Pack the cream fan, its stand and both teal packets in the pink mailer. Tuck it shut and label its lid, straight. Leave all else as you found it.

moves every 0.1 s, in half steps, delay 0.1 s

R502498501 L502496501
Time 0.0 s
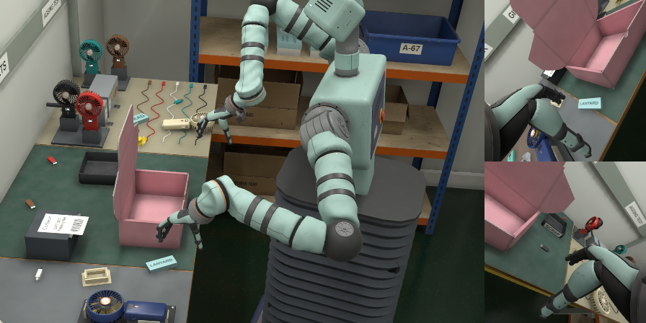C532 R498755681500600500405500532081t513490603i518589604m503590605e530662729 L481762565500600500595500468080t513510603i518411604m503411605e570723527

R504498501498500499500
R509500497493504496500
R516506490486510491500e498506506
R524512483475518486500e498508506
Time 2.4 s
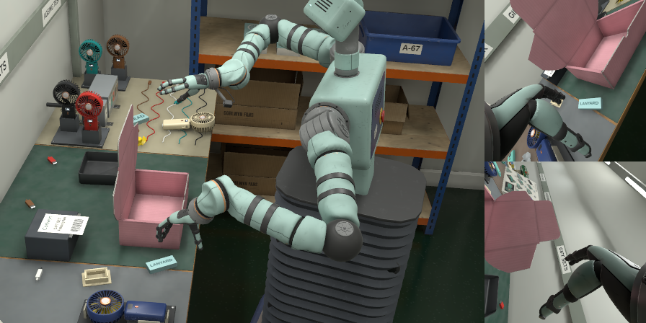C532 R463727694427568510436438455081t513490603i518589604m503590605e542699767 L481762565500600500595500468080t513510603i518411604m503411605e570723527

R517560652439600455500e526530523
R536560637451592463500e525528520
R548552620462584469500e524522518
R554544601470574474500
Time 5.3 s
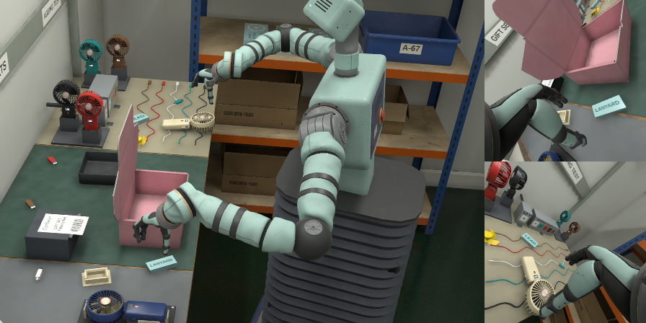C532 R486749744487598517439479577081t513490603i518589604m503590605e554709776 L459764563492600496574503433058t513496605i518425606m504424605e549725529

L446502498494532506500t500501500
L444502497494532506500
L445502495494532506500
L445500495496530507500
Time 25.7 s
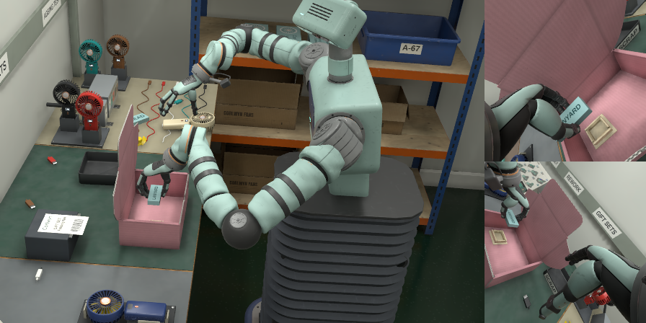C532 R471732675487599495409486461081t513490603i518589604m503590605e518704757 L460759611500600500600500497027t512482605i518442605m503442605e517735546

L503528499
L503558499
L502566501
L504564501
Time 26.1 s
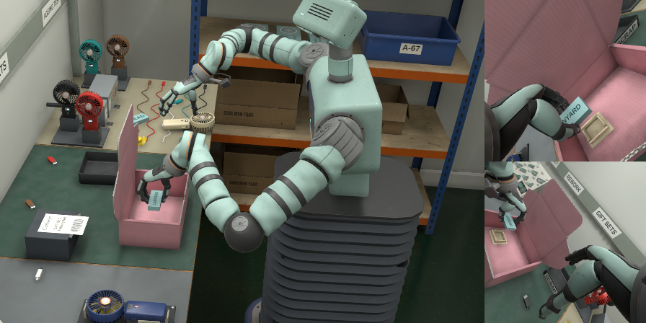C532 R471732675487599495409486461081t513490603i518589604m503590605e518704757 L460767611500600500600500497027t512482605i518442605m503442605e521740547

L504558499
L503552499
L502540501
L502528501t500491498i500505499m500503499
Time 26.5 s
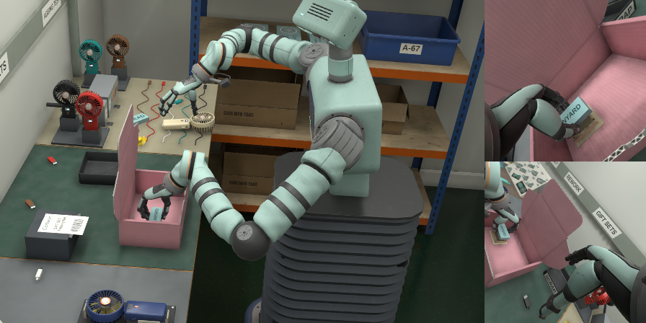C532 R471732675487599495409486461081t513490603i518589604m503590605e518704757 L460781611500600500600500497027t512482605i518442605m503442605e524745548

L502512501t500497500i500502500m500501500
L503502499t500501500i500499500m500499500
Lt500501500i500499500m500499500
Lt500502500i500498500m500498500
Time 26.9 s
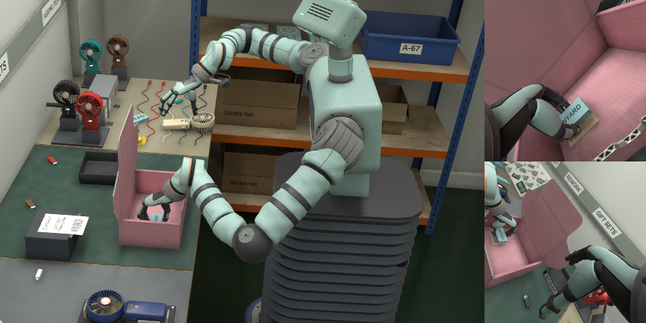C532 R471732675487599495409486461081t513490603i518589604m503590605e518704757 L460783611500600500600500497030t512484605i518441605m503441605e525746548

Lt500502500i500498500m500497500
Lt500505500i500494500m500493500
Lt500506500i500491500m500491500
hold
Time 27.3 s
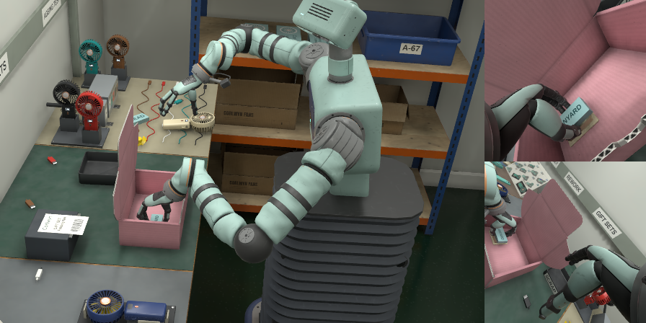C532 R471732675487599495409486461081t513490603i518589604m503590605e518704757 L460783611500600500600500497038t512487605i518437605m503436606e525746548

hold
hold
hold
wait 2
R485512539499514497500t500505501i500495501m500494500 L502454501
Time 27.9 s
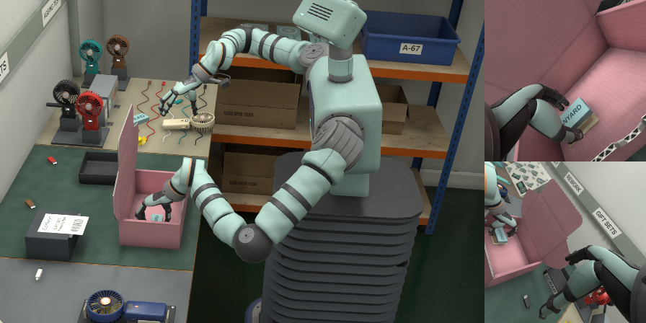C532 R471732676487599495408486462081t513490603i518589604m503590605e518704757 L461782611500600500600500497047t512491605i518431605m503431606e525746548

R467528578499530497500t500511501i500489501m500489500 L502412501
R461534590499534497500t500508501i500488501m500488500 L503402499
R459534592499536496500t500505500i500495500m500495500 L504410495502498501500t501496500i500503500m501503500
R459532590499536496500t500505500i500497500m500496500 L505426483510496503500i500502500m501502500
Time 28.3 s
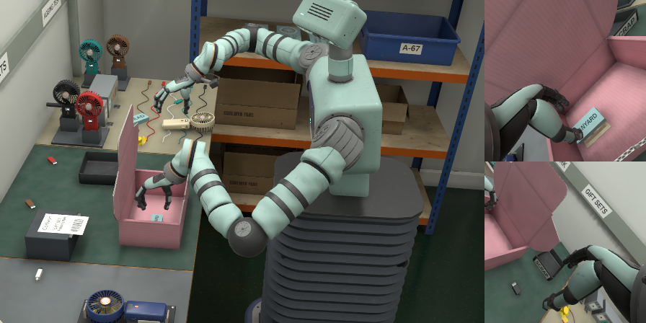C532 R463739693489599496402489484066t513499605i518577606m503578605e526706764 L461765611500600500600500497046t512490605i518432605m503431606e520739546

R460532588501534496500t500505500i500498500m500499500 L507442471517492505500t501492499i500505499m500503499
R460532588501534496500t500516500i500490500m500494499 L510458461524486510500t500499500i500501500m500501500
R460532588501536498500t500503500i500499500m500499500 L512468456530484512500t500496500i500503500m500503500
R461532590501536498500t500498500m500499500 L511474453532484512500t500502500i500499500m500501500
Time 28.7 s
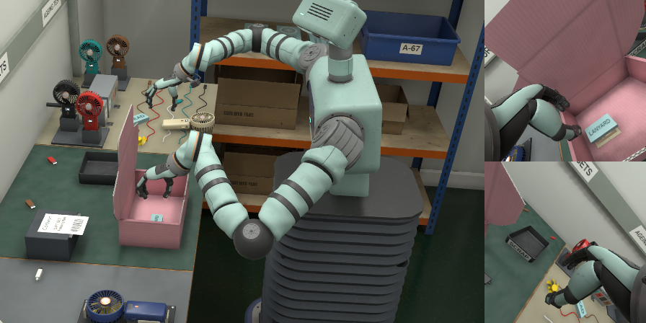C532 R453747713492600498401492511051t513509605i518571606m504575605e530707767 L462755603492598518600507507038t513485605i518435605m504434605e527737537

R461532590499536496500 L511478453532484512500
R459532590499534496500 L511480451532484512500i500499500
R457534589501534496500 L513482452532484512500
R460534588501536498500 L513482452532484512500
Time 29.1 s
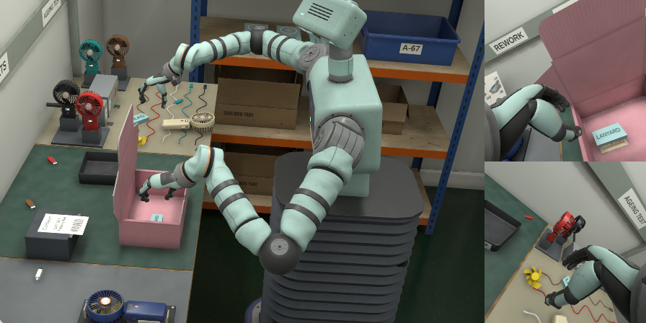C532 R444755733496600499407496536059t513504605i518575606m504575605e530710767 L464750594480590539597512521040t513487604i518434605m503435605e542738528

R460532588501536498500 L511482451532484512500
R459532590501534496500 L513482452532484512500
R458532587501534496500 L513482454532484512500
R463528578501532498500 L513482454532484512500
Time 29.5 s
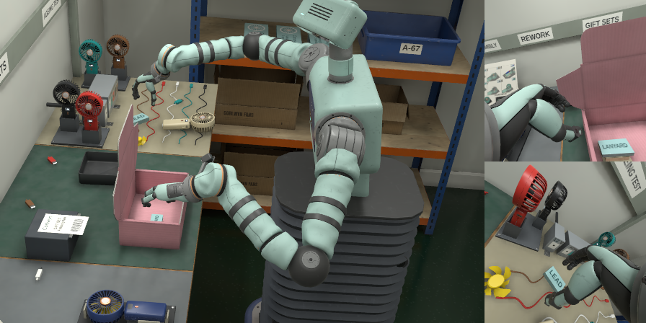C532 R434764755499600500421500562059t513503605i518575606m504575605e526714763 L466745582465573558591514538040t513487604i518434605m503435605e558742524

R469524566501526498500 L513484454532484512500
R477514545502518501500 L513484454532482512500
R487506527502512501500 L513484454532482512500e552536521
R494502511 L512482456532484512500e547534523
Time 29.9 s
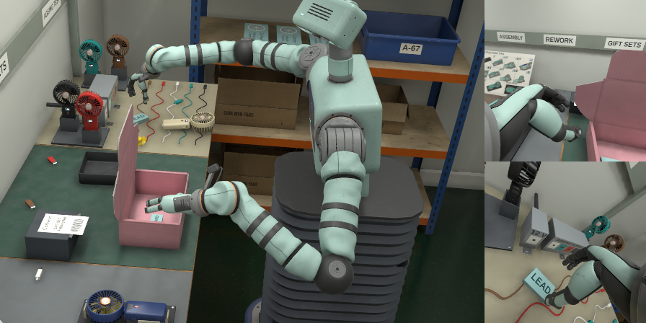C532 R429767764500600500430500571059t513503605i518575606m504575605e520716757 L468742574453556568585511551040t513487604i518434605m503435605e572747526

R499498502 L512482456530484512500
L512484456532484512500
L511484457532484512500
L510484461528484511500
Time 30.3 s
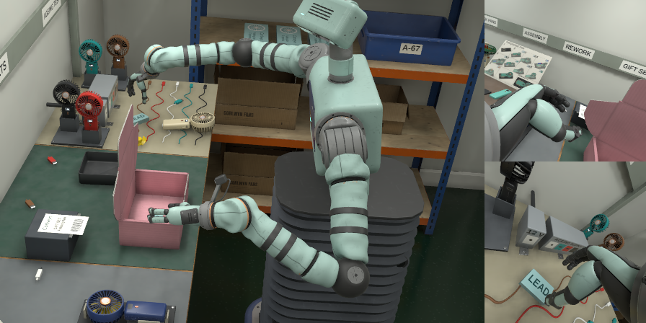C532 R429767765500600500430500571059t513503605i518575606m504575605e520716757 L470738564440535572578505562040t513487604i518434605m503435605e581753531

L511486466524486510500
L507490477517492507500
L504494487509496505500
L502496492506496502500
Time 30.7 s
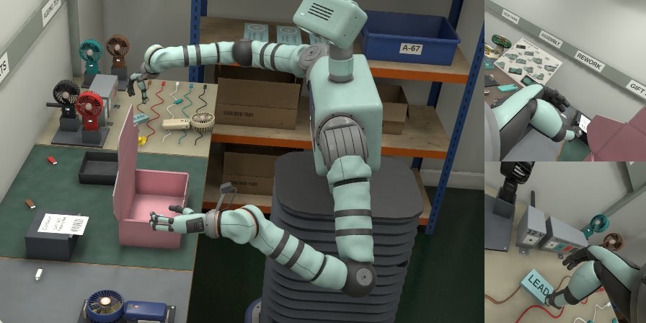C532 R429767765500600500430500571059t513503605i518575606m504575605e520716757 L471736558434522571573500568040t513487604i518434605m503435605e585756534

L503496499502498501500
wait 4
R503496499
hold
R503496499
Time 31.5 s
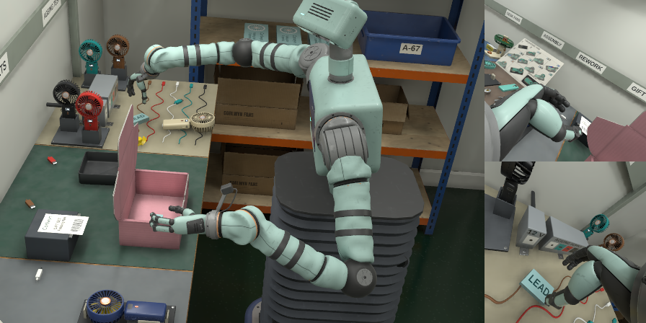C532 R429767764500600500430500571059t513503605i518575606m504575605e520716757 L471736558433521571573500569040t513487604i518434605m503435605e585757535

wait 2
R503532499
R503568499
R501572498
R500562500
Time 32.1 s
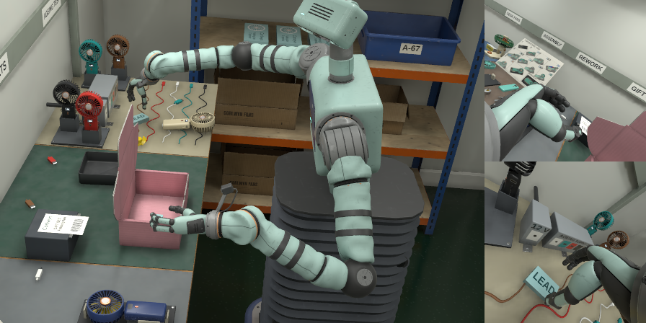C532 R429779764500600500430500571059t513503605i518575606m504575605e519721754 L471736558433521571573500569040t513487604i518434605m503435605e585757535

R502552501
R504542499
R504522499
hold
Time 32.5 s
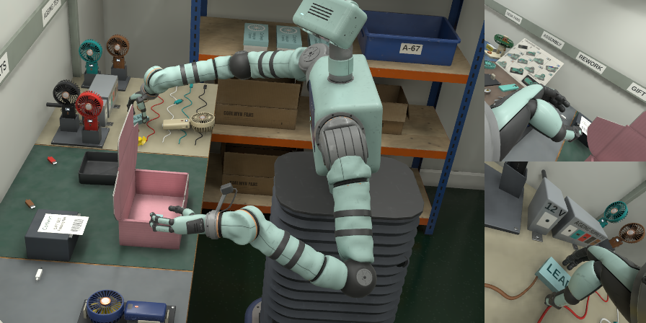C532 R429788764500600500430500571059t513503605i518575606m504575605e518726750 L471736558433521571573500569040t513487604i518434605m503435605e585757535

R503498499
Rt500502500i500498500m500497500
Rt500507500i500493500m500492500
Rt500511500i500489500m500488500
Rt500511500i500489500m500488500
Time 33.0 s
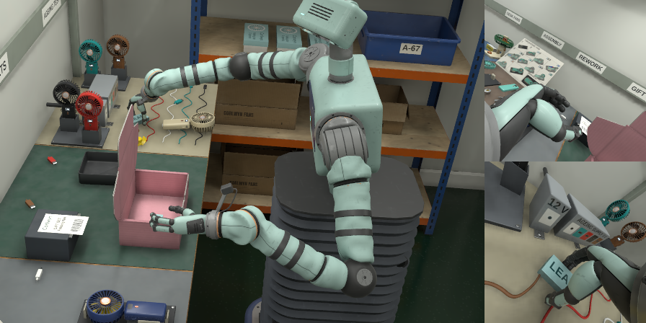C532 R429789764500600500430500571051t513507605i518571606m504570605e518726750 L471736558433521571573500569040t513487604i518434605m503435605e585757535

Rt500510500i500489500m500489500
Rt500509500i500494500m500495500
Rt500501499i500499499m500500499
Rt500506499i500497499m500499499
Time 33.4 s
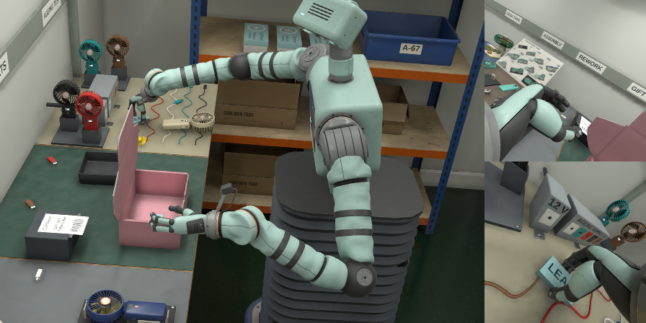C532 R429788764500600500430500571036t513513605i518563606m503562606e518726750 L471736558433521571573500569040t513487604i518434605m503435605e585757535

Rt501510498i500494499m500497499
Ri500493499
Rt501512498i500492499m500495499
hold
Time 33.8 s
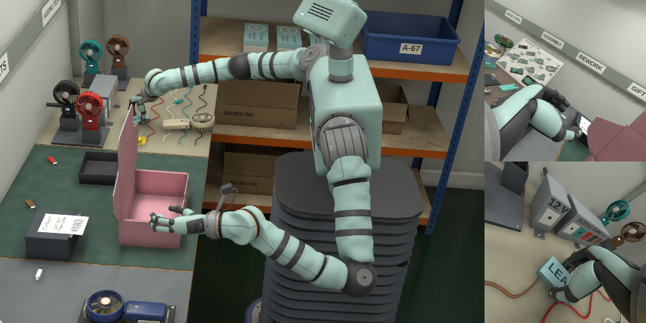C532 R429789764500600500430500571035t513514604i518562605m503562605e518726750 L471736558433521571573500569040t513487604i518434605m503435605e585757535

Rm500495499
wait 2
R502460501e500478513
R502422501
R504410501
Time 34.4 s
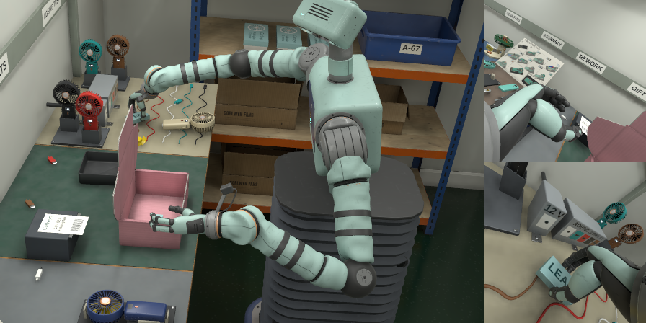C532 R429781764500600500430500571035t513514604i518562606m503562605e519721754 L471736558433521571573500569040t513487604i518434605m503435605e585757535

R503412499
R503420499
R502432501
R502450501
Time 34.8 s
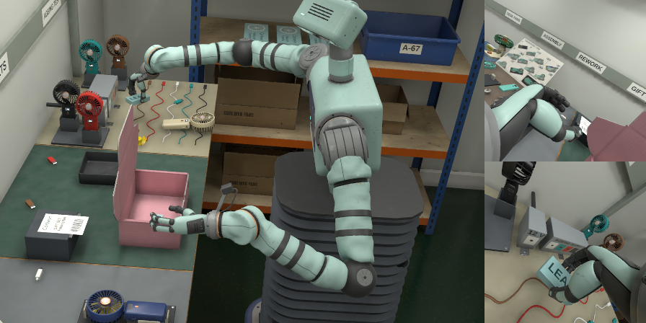C532 R429763764500600500430500571035t513514604i518562606m503562605e520714757 L471736558433521571573500569040t513487604i518434605m503435605e585757535

R503470499
R502484501
hold
hold
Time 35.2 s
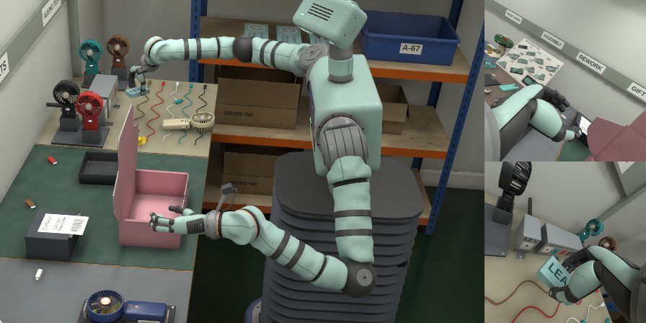C532 R429760764500600500430500571035t513514604i518562606m503562605e520713758 L471736558433521571573500569040t513487604i518434605m503435605e585757535

hold
B499504500
B496516499
B492531498
B489543497
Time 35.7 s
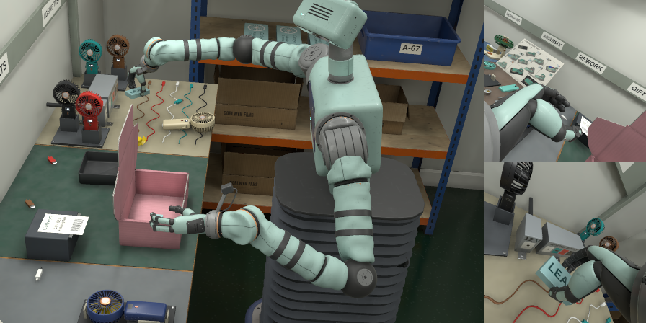C532 R430762762500600499430501571035t513514604i518562606m503562605e522713751 L471735556433522571573500568040t513487604i518434605m503435605e586757528

B488547497
B489543498
B492533498
B496517499
